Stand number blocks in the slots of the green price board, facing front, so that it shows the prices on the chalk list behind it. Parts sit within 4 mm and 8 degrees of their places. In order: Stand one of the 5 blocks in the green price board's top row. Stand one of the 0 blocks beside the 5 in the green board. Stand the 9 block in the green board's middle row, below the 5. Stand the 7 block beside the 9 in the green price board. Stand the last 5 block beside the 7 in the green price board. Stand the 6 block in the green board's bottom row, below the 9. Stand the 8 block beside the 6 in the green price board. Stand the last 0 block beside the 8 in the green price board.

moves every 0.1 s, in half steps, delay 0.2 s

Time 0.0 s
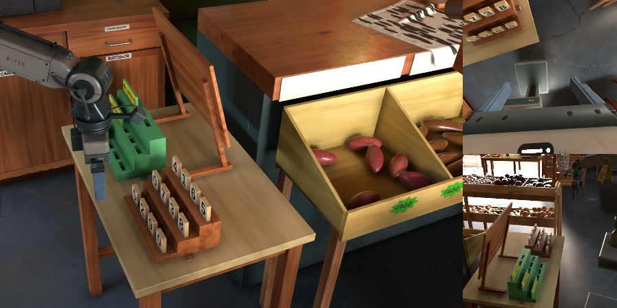C536 R444685484500600500526500403110e357610492

hold
B504500502
B516500509
B531501518
B546501528
B556502533
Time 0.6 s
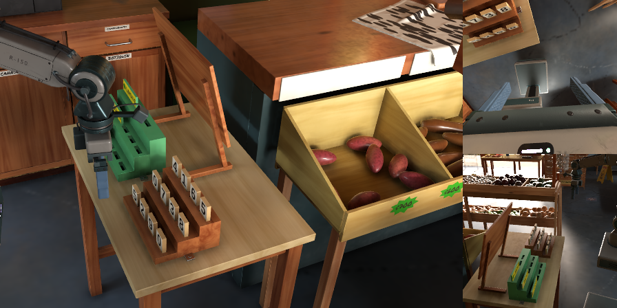C536 R447685486501600500527500404110e359610493

R502500502 B562502534
B561502535
B556502531
B546501526
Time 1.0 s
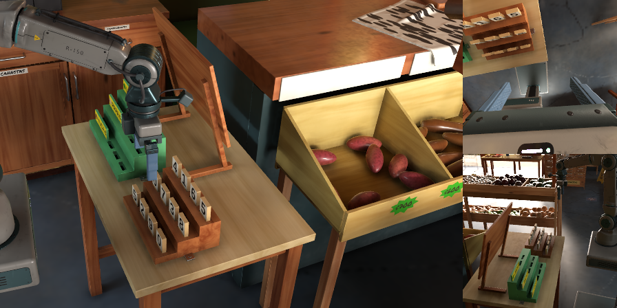C536 R469685504500600500536500407110e379610502

B533501518
R496498497 B517500508
hold
hold
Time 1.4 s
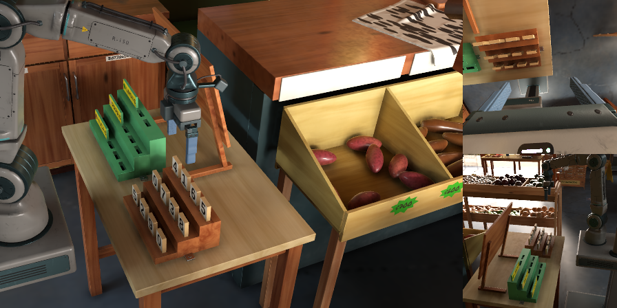C536 R485685519500600500542500409110e398610512

hold
R502502500
hold
hold
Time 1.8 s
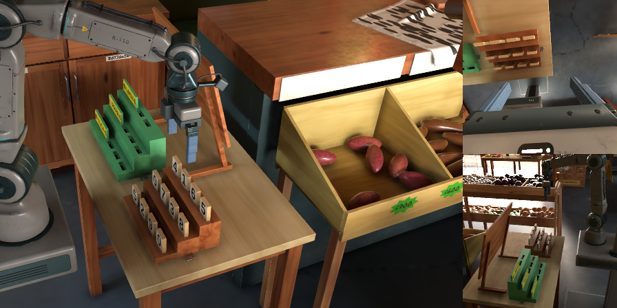C536 R484685518500600500542500409110e398610512

hold
hold
R509496520500484500460
R520492540500464502460
R530488562498446502460
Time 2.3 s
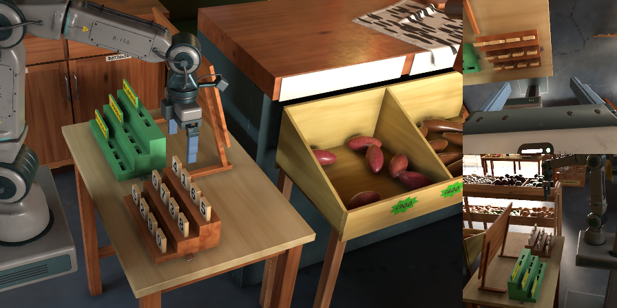C536 R484685518500600500542500409110e398610512

R537488573498436502460
R539486582500430500460
R543484584500426500487
R545484584500426500500
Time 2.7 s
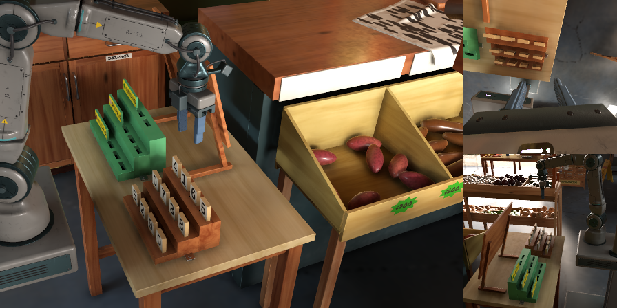C536 R489683529499600499570500428035e404611513

R545486584500426498500
R545486582498426498500
R543486582498426498500
R543488582500426498500
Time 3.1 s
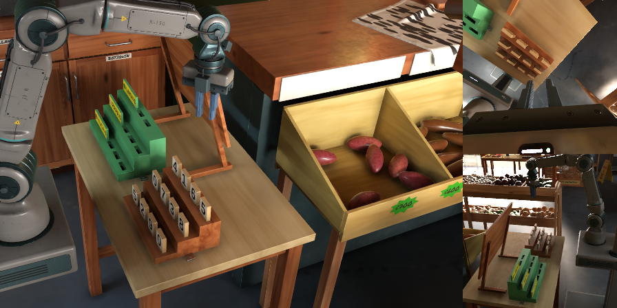C536 R498680547500600499596500472022e415615517

R543490582501426496500
R543490580501426496500
R539492582501426496500
R538494579501426496500
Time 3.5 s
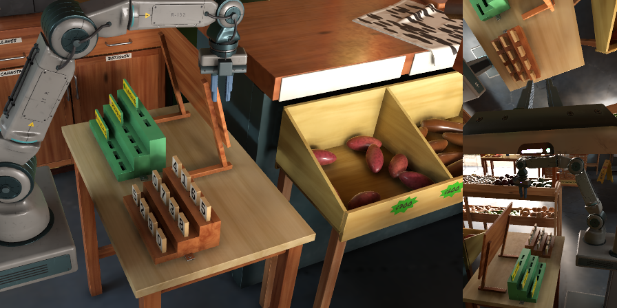C536 R506677563503600499597498524022e427620523

R534496577501426496500
R530498578500426498500
R523500579502426498500
R516502578502426498500
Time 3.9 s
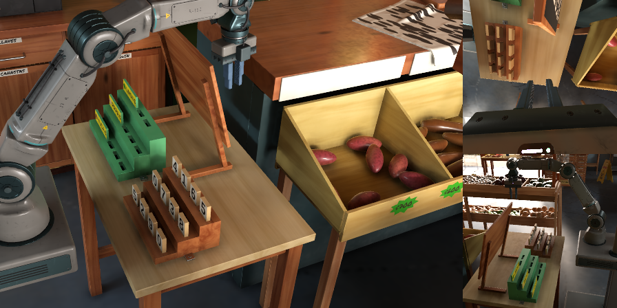C536 R514676580505600501572496570022e439628530

R508502574502426498500
R497504577500426500500
R489508577502426502500
R478508573502430502500
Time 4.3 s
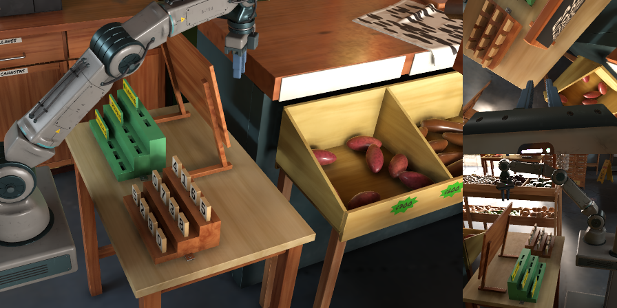C536 R517676595505600504527494596022e448638539

R471508566502436502500
R470506556502446502500
R472506544501458504500
R484502524502476502500
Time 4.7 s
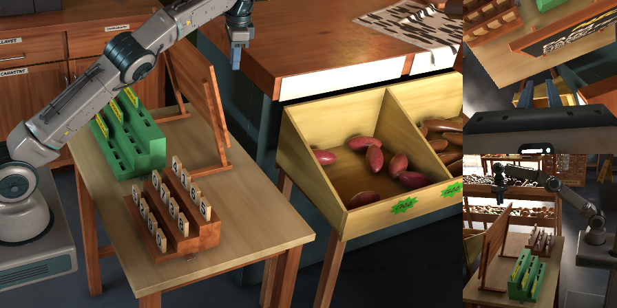C536 R513677610501600506479494598022e451648551

hold
hold
hold
hold
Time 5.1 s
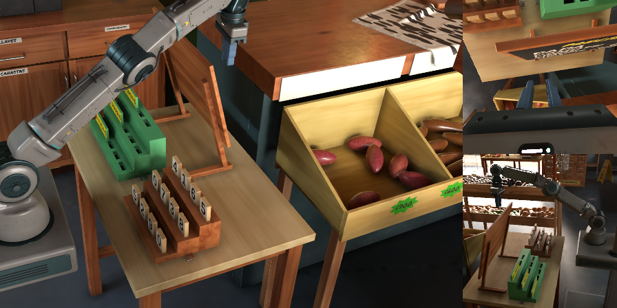C536 R509678616498600507460493591022e451651556

R517508481500510500500
R534516457498522500500
R550528431498534500500
R550534419498542498500
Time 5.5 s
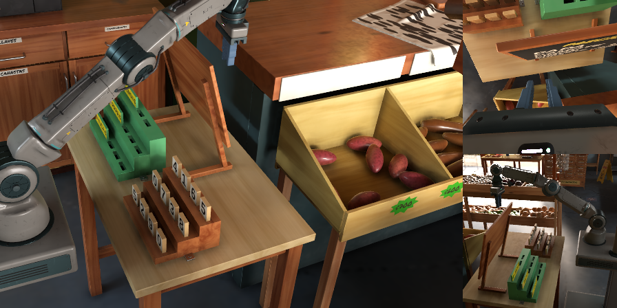C536 R510678615498600507462493592022e451651555

R542546408496548499500
R530554404496552499500
R512564405496552501500
R495566406496552501500
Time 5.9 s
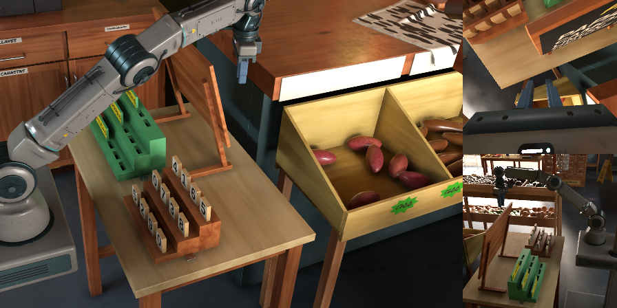C536 R520686600500600505489495599022e453645542

R479568409498552502500
R470570412498552502500
R461572415497548504500
R459570416497546504500
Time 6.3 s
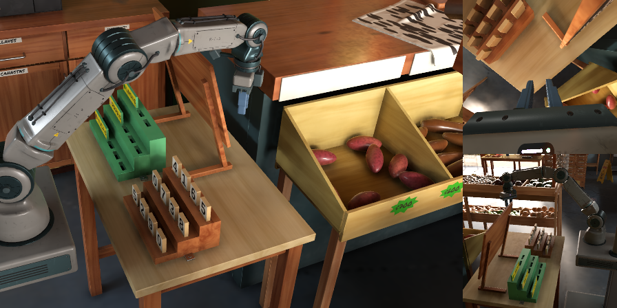C536 R520699581501600503526497597022e448635528

R457568418498546502500
R453566415498546502500
R451564417498546502500
R453564417498544502500
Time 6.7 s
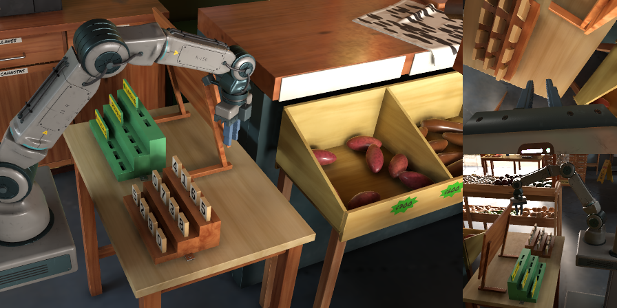C536 R513713564500600501556499583022e440628520

R455560419498542500500
R458554424498540500500
R464542437500534500500
R473532453500524500500
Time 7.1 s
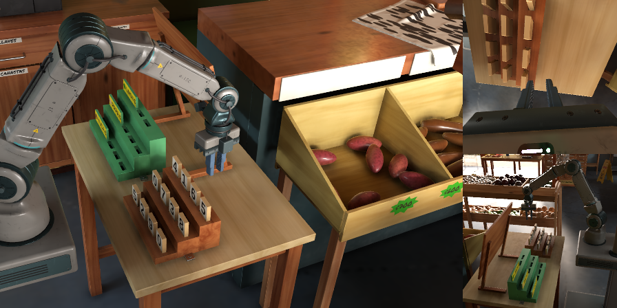C536 R503727547500600500579500561022e434623515

R484518475500512500500
hold
R500498500
R500498500498500500500
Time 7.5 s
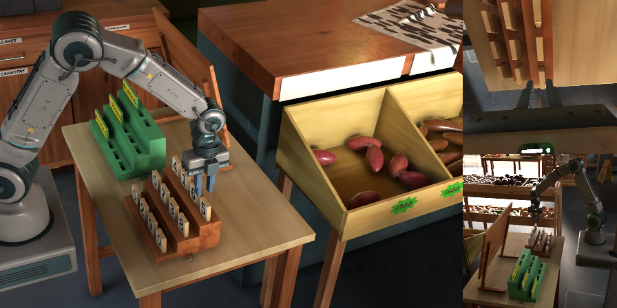C536 R498734536500600500589500546022e432621513

hold
R500500500
hold
R504512501
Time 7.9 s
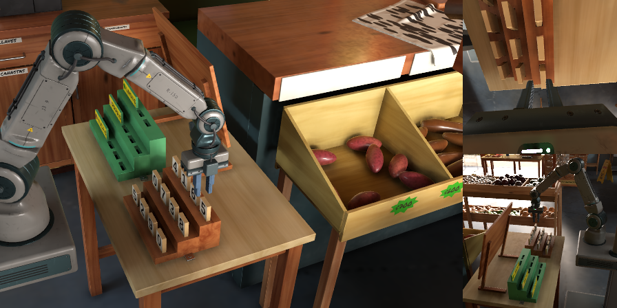C536 R498733536500600500589500545022e431621513

R510534502
R512550502
R508552501
R500538500
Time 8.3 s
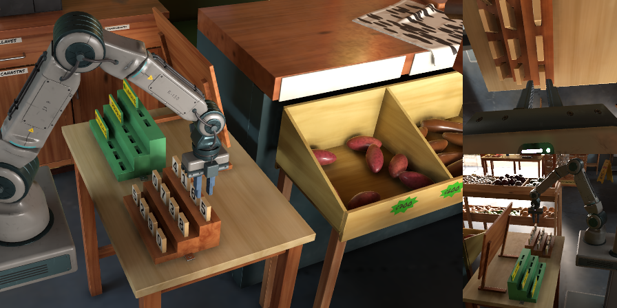C536 R498736536500600500589500545022e433623514

R498522500
hold
hold
R500500500
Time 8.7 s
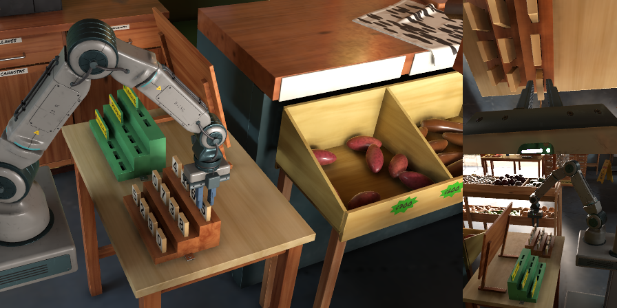C536 R499744537500600500589500545022e439626514

R500500500500500500478
hold
hold
hold
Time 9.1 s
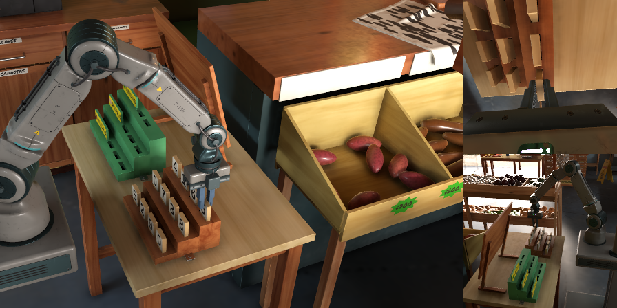C536 R499745537500600500589500545011e439626514

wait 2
R500472500
R500444500
R494418509
R489412520
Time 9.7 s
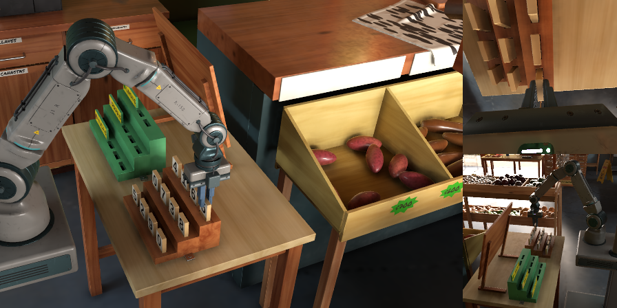C536 R500741537500600500589500545011e438625514

R479416543
R467426563
R458442580
R455458590
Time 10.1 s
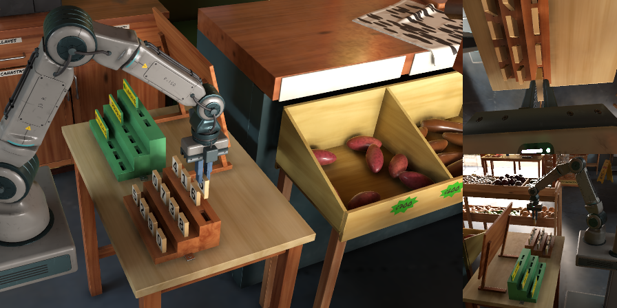C536 R496725542500600500589500545011e428620514

R452474593
R451482597
R449488597
R449492597
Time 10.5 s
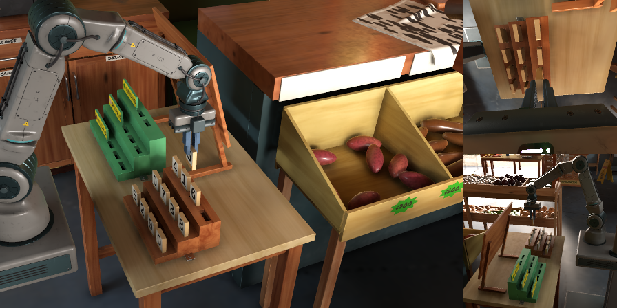C536 R487717560500600499589500545011e421617519

R449498597
R451502597
R451504597
R449506597
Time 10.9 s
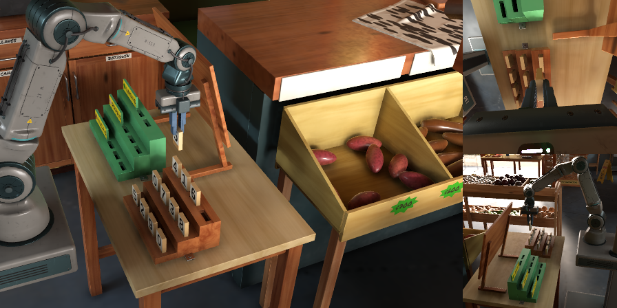C536 R476715580500600499589500545011e419617525

R449508597
R449512597
R451512597
R449512597
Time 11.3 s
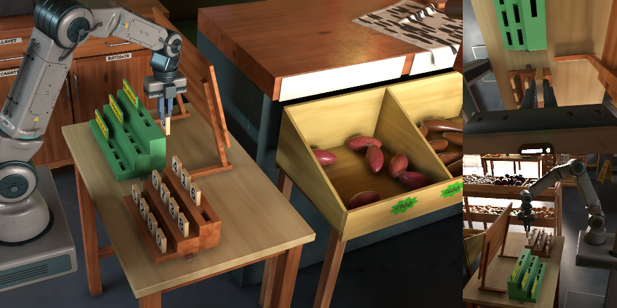C536 R465717600500600499589500545011e421619533

R449514597
R449516597
R451516597
R452514595
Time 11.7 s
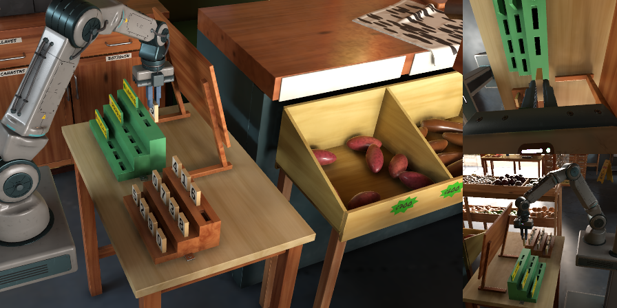C536 R455719619500600499589501545011e423624544

R452514591
R456514584
R464512569
R473508552
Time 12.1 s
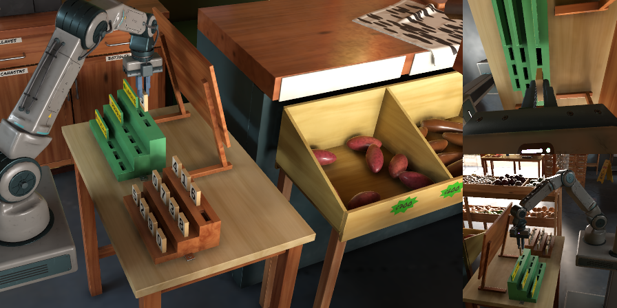C536 R444722638499600499589501545011e424631557

R485504528
hold
hold
R505512495
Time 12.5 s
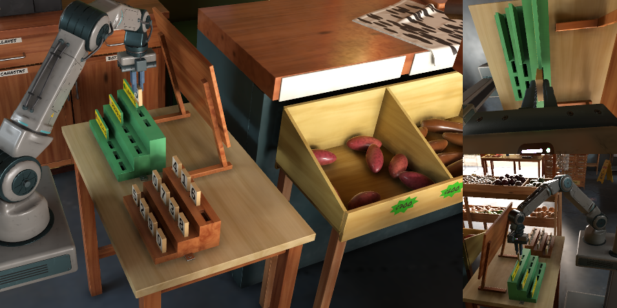C536 R440724647500600499589501545011e423636566

R510524487
R511530486
R505528493
R500526498
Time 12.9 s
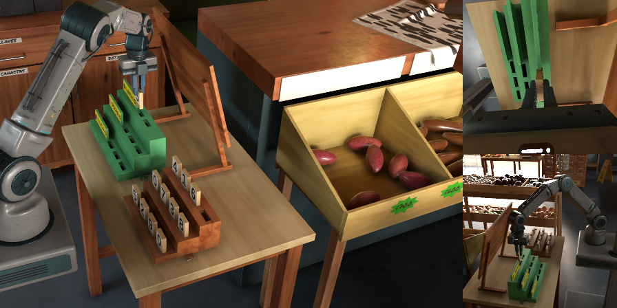C536 R441727646499600500589501545011e423636565

R500528500
R500528500
R500528500
R500528500
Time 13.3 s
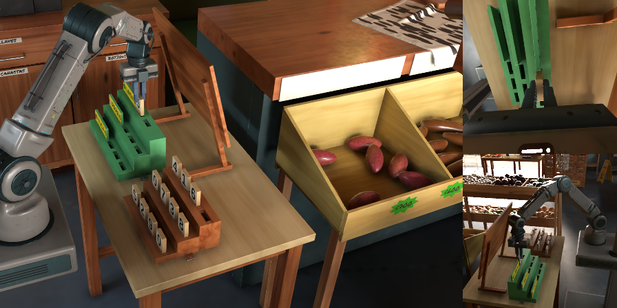C536 R441732645500600500589501545011e425638566

hold
hold
R500494500
R500464500
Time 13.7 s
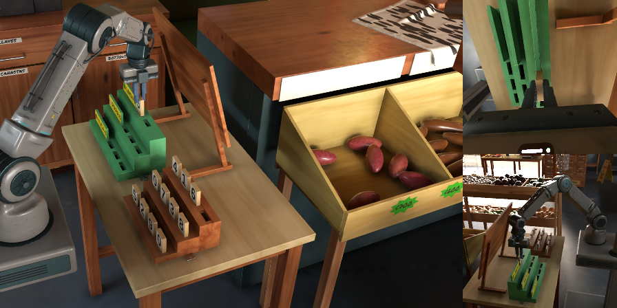C536 R441732645499600501589500545011e425638566

R500458502
R498472498
hold
hold
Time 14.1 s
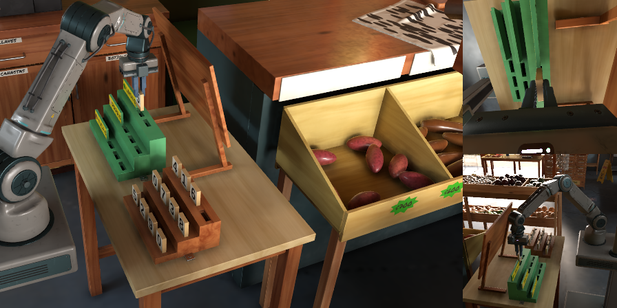C536 R441727645500600500589501545011e424637565

hold
hold
R500508498
R501518496
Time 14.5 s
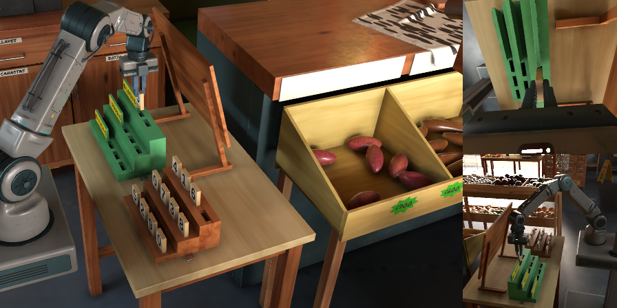C536 R441727645499600500589501545011e424636565

R501528494
R501532496
R500534500
R500530500
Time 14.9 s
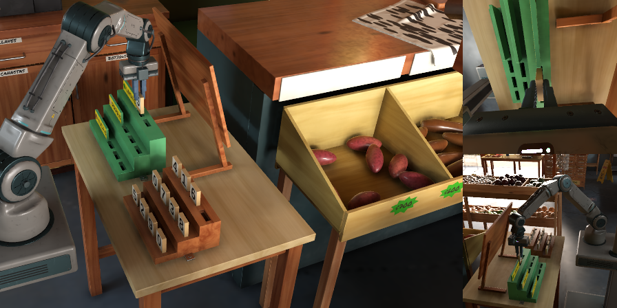C536 R441731644499600500589501545011e424637565

R500520500
hold
hold
hold
